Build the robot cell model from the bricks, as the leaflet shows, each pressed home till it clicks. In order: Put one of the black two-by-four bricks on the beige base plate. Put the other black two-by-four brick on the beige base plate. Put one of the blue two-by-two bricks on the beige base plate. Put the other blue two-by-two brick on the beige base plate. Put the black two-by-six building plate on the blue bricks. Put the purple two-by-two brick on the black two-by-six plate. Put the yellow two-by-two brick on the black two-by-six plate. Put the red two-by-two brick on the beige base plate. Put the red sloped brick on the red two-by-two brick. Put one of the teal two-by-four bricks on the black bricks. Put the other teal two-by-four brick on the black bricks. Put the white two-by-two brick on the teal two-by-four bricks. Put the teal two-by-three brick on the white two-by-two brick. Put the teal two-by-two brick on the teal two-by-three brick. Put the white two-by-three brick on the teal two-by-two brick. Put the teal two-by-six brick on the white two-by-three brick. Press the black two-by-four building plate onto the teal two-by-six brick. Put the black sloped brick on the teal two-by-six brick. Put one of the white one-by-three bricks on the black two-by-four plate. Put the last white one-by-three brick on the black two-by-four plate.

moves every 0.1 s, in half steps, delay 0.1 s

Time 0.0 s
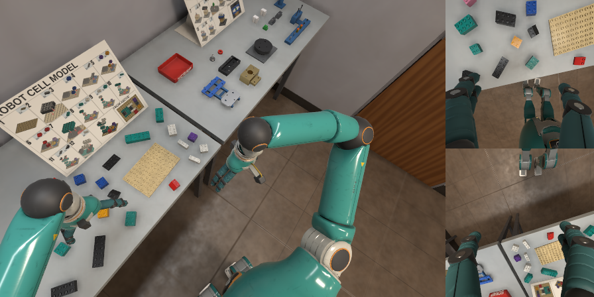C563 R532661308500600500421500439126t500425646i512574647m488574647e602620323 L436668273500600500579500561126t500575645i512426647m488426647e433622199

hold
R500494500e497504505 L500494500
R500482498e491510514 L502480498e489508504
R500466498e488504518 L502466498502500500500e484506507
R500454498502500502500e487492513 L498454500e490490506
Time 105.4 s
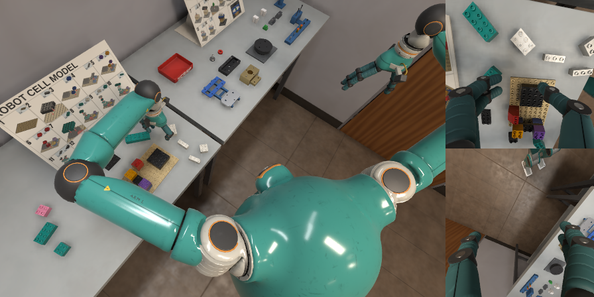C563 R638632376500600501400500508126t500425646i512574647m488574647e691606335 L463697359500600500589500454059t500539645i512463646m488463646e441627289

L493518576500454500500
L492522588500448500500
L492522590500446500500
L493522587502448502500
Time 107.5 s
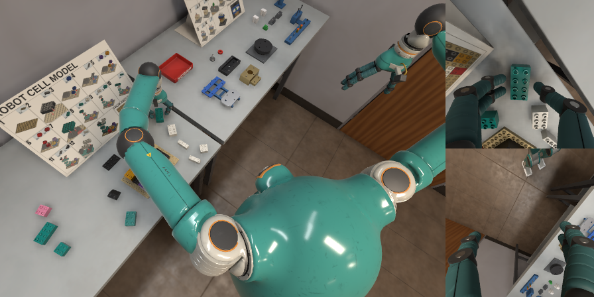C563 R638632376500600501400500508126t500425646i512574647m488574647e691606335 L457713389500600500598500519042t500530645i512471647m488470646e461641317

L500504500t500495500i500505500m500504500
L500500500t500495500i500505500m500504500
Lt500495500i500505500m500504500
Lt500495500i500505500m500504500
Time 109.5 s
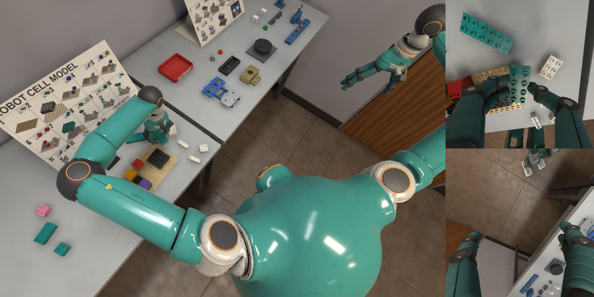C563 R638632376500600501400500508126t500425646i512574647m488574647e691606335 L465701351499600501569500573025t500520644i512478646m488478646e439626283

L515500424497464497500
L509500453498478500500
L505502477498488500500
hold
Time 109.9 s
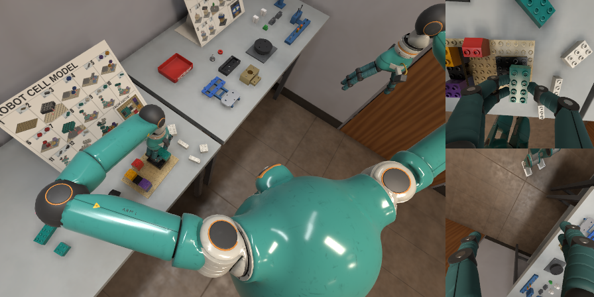C563 R638632376500600500400500508126t500425646i512574647m488574647e691606335 L467701339500600501553500585025t500520644i512478646m488478646e436624274

hold
hold
hold
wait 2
L492508508496498501500
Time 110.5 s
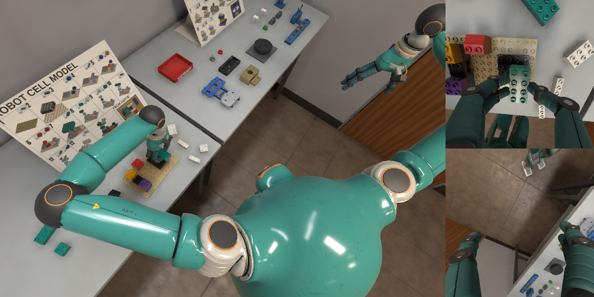C563 R638632376500600501400500508126t500425646i512574647m488574647e691606335 L467701339500600500553500585025t500520644i512478646m488478646e436624274

L486518515493498503500
L489522514494498501500
L492518506
L496512501
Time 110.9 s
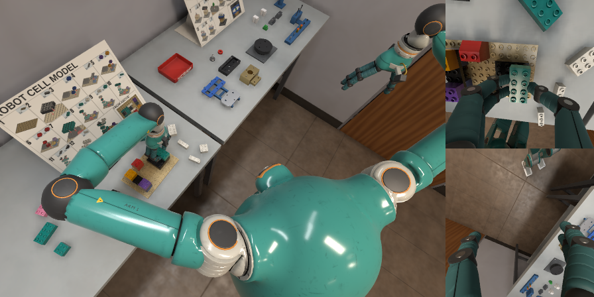C563 R638632376500600500400500508126t500425646i512574647m488574647e691606335 L465705341500600496552504586025t500520644i512478646m488478646e437627278

L500508500
hold
L500504502t500471486m500526489
L502502502
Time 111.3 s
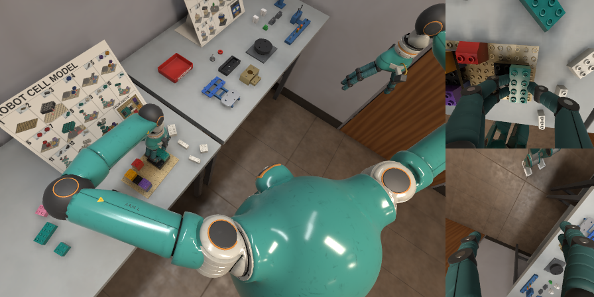C563 R638632376500600501400500508126t500425646i512574647m488574647e691606335 L465706341500600496552504586025t500520644i512478646m488478646e437627278

hold
hold
L498500502
L496502499
L497502497
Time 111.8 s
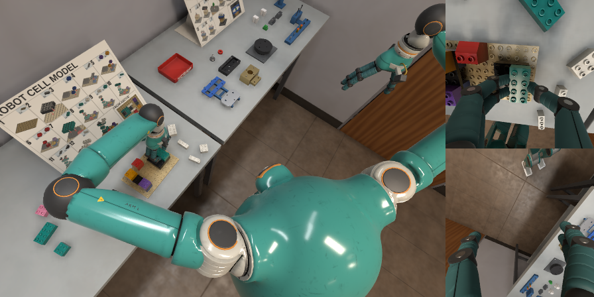C563 R638632376500600501400500508126t500425646i512574647m488574647e691606335 L465706342500600496552504586025t500520644i512478646m488478646e437628278

L501502496
L503502497
L502504498
L500508502
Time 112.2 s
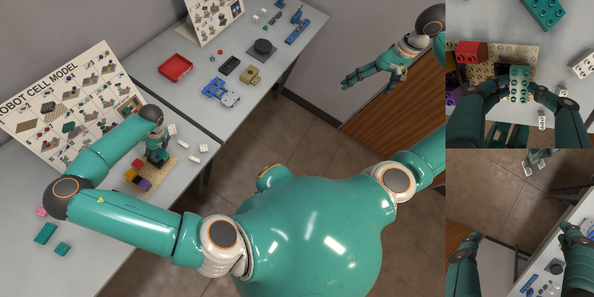C563 R638632376500600501400500508126t500425646i512574647m488574647e691606335 L465706341499600496552504586025t500520644i512478646m488478646e437627278

L500514500
L500520498
L500526498
L500530498t500469485i500526490m500524491
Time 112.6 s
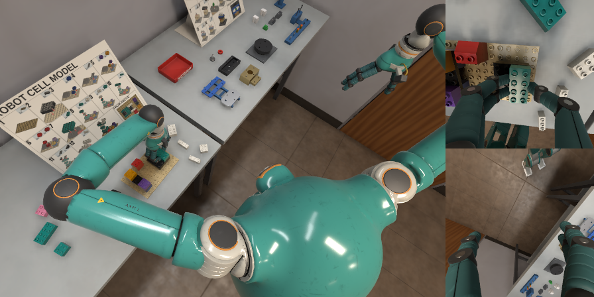C563 R638632376500600501400500508126t500425646i512574647m488574647e691606335 L465707341499600497552503586025t500520644i512478646m488478646e437628278

L500526498
hold
L499526496498500500500
hold
L499522496t500477489i500520493m500519493
L500510498t500492497i500507498m500507498
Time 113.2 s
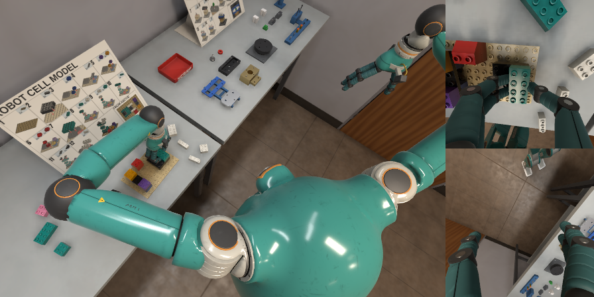C563 R638633376500600500400500508126t500425646i512574647m488574647e691606335 L465707341499600497552504586025t500520644i512478646m488478646e437628278

L500498500500500500500t500501500i500499500m500499500
L500496500t500502500i500498500m500498500
L500494500t500503500i500497500m500497500
L500476500t500503500i500496500m500496500
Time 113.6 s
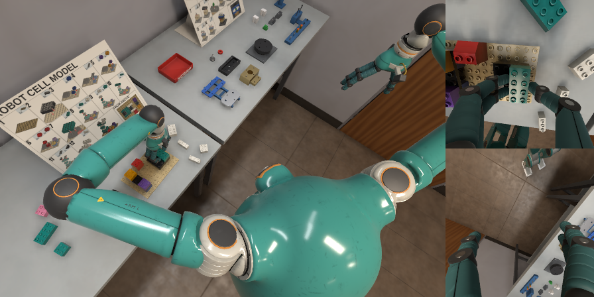C563 R638632376500600501400500508126t500425646i512574647m488574647e691606335 L465707341499600496552504586030t500523644i512476646m488475646e437628278

L495456497t500514500i500489500m500488500
L471446475500498498500t500521501i500481500m500481500
L444450450500496498500t500527501i500475500m500475500e490460426
L421466431502496500500t500521500i500480500m500481500e493458406
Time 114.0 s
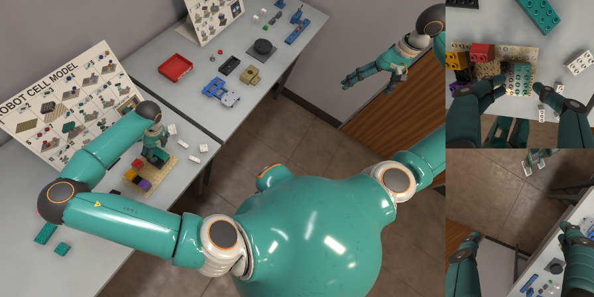C563 R638632376500600501400500508126t500425646i512574647m488574647e691606335 L460697338499600497551503586059t500538645i512463646m488462646e436621268

L410486420500496500500t500512500
L404494417500494498500t500505500
L402496418500494500500m500498500
L400494416500494500500
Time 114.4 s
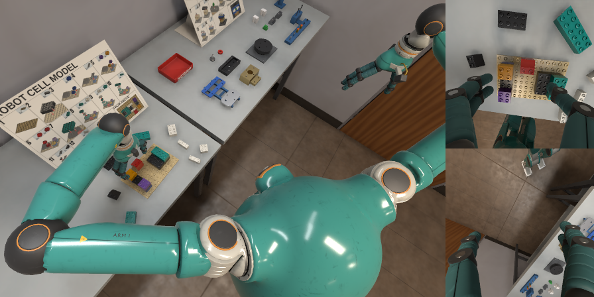C563 R638632376500600501400500508126t500425646i512574647m488574647e691606335 L441693320500600498547502588090t500554645i512447646m488447646e437615247

L402494416500494500500
L402494416500494500500
L404494419500494500500
L402494416502494500500
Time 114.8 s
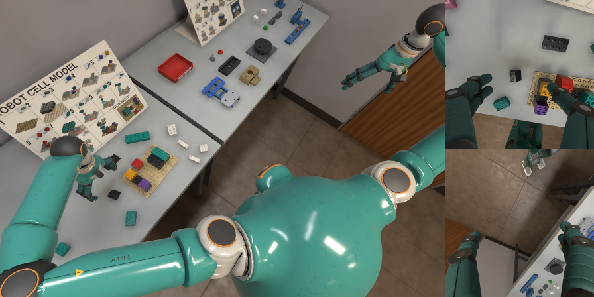C563 R638632376500600501400500508126t500425646i512574647m488574647e691606335 L419692301500600499543501590091t500555645i512447646m488446646e441610233

L404494417502494500500
L404494417500494500500
L404494419500494500500
L404502419500494500500
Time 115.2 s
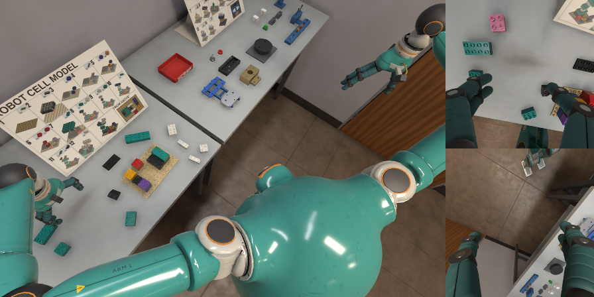C563 R638632376500600501400500508126t500425646i512574647m488574647e691606335 L398690282500600500539500592091t500555645i512447646m488446646e443608228

L409516424500494500500
L436550446
L466578470
L488572489500500502500
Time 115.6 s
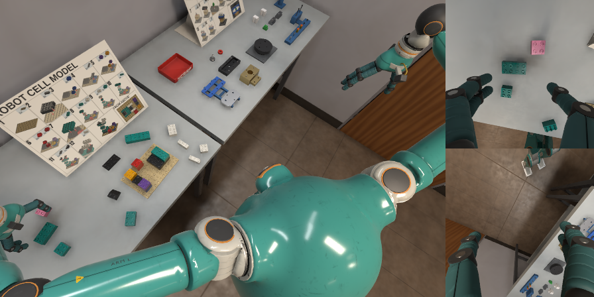C563 R638632376500600501400500508126t500425646i512574647m488574647e691606335 L382697268501600500536499593091t500555645i512447646m488446646e440613233

L497548497
L500524500
hold
hold
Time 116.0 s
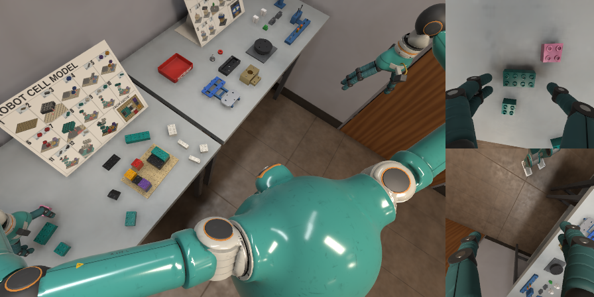C563 R638632376500600501400500508126t500425646i512574647m488574647e691606335 L381706267500600500536500593091t500555645i512447646m488446646e439615235

hold
hold
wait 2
L500516498t500494500i500506500m500506500
L500530498
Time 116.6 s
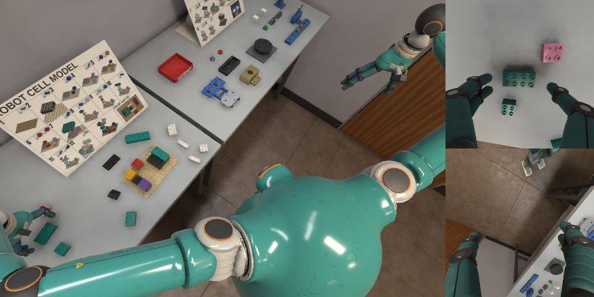C563 R638632376500600501400500508126t500425646i512574647m488574647e691606335 L381707267500600500536500593089t500554645i512447646m488447646e439615235

L500534498m500506500
L500528500i500506500m500506500
L500516500i500505500m500506500
Lt500499500i500505500m500506500
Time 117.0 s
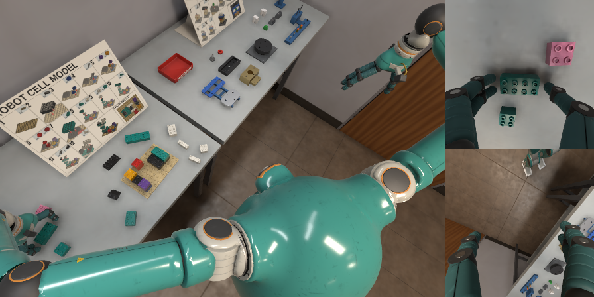C563 R638632376500600501400500508126t500425646i512574647m488574647e691606335 L381713267500600500536500593077t500549645i512455646m488455646e438617237

Lt500497500i500505500m500505500
Lt500496500i500505500m500505500
Lt500496500i500505500m500505500
Lt500496500i500505500m500505500
